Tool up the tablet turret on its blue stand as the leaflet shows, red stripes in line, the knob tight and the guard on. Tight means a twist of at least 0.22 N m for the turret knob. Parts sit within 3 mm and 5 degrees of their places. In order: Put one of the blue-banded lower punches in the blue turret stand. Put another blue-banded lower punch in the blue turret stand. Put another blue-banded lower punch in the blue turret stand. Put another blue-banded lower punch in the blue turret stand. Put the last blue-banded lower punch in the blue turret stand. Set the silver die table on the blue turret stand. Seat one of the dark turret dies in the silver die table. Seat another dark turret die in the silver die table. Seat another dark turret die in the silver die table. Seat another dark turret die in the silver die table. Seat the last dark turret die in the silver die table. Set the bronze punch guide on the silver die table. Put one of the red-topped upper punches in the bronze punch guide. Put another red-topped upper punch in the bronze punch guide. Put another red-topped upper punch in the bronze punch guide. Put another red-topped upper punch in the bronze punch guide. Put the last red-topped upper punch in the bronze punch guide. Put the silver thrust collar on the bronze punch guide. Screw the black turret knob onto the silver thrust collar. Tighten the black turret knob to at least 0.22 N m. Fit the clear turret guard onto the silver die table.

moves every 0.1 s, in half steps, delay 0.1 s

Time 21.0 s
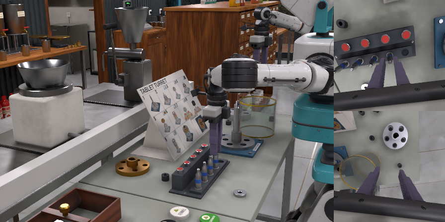C517 R606596702500600500566500575054e675551722 L542637570500600500548500588013e547553497

hold
hold
L499480502
L502460504
L518454520e495472516
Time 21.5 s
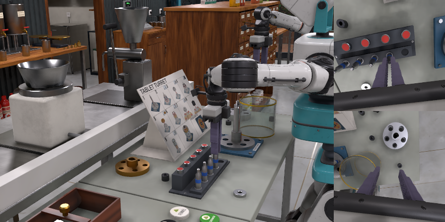C517 R606596702500600500566500575054e675551722 L542636570500600500548500588009e547553496

L535462540
L553476560
L564488572
L568494576e469474594
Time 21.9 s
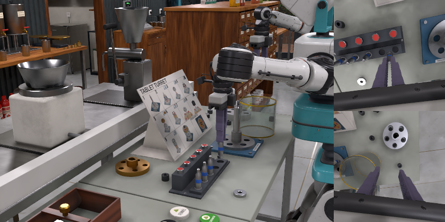C517 R606596702500600500566500575054e675550722 L549628578500600500547500588009e543547504

L570496577e475472599
L568496576
L567498578
L563498582
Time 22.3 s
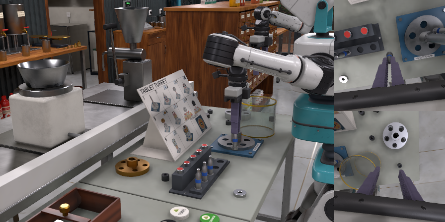C517 R606596702500600500566500575054e675551722 L564627594499600499548501588009e538541527

L559496585
L548496583e513492602
L535498582e518494590
L520500575
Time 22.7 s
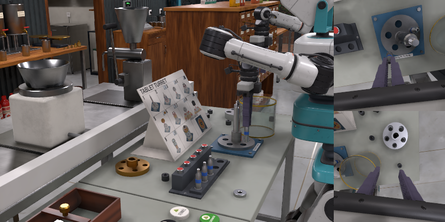C517 R606596702500600500566500575054e675551722 L577627612500600499548501588009e539540551

L510504565
L504516551
L503526542
L502520524
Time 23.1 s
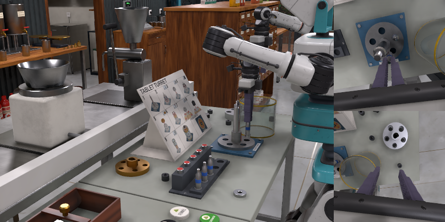C517 R606596702500600500566500575054e675551722 L580628627500600499547500588009e542541565

hold
hold
hold
L498508499
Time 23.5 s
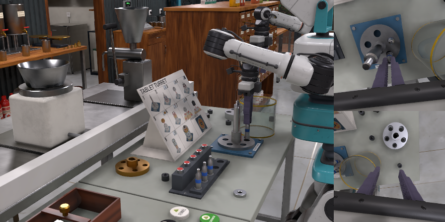C517 R606596702500600500566500575054e675551722 L580631630500600500548500588009e542543568

L498520499
L498524499
L500522500
L500512500
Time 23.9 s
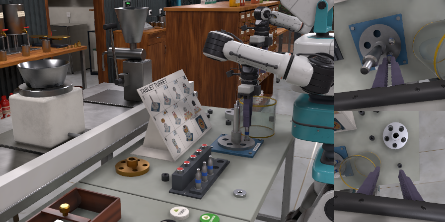C517 R606596702500600500566500575054e675551722 L580634630500600500548500588009e542545569

hold
hold
L500502500499500502514
hold
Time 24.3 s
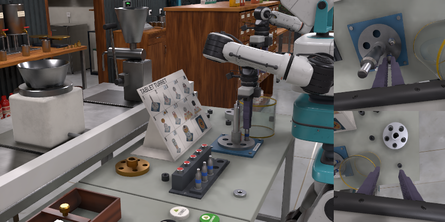C517 R606596702500600500566500575054e675551722 L580636630500600500548500588009e542546569

hold
hold
hold
hold
L500488500
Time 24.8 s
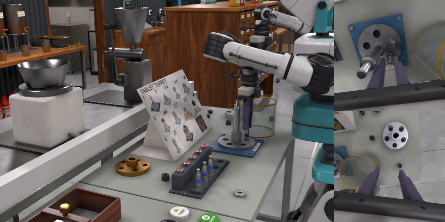C517 R606596702500600500566500575054e675551722 L580636630499600500547501588023e542546569

L500470500
L494460482
L483462450e487470443
L472472422e481474416
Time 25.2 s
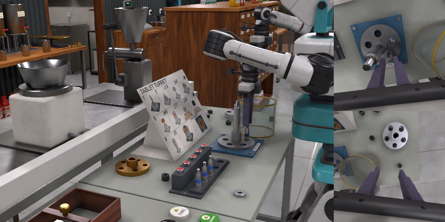C517 R606596702500600500566500575054e675551722 L580631628499600500548501588023e542543567

L465486404e477488395
L463496396e482498386
L461498395e491502380
L457498397e499506373
